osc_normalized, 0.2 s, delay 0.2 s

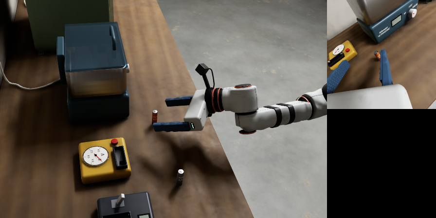R 458 -371 72, 81 -46 -37, -50 -87 -1, 96. Camera 667 369 718, -19 -73 -66, -98 21 5

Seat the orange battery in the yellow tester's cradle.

[0.065, -0.002, -0.113, -0.001, 0.000, 0.006, -0.21]
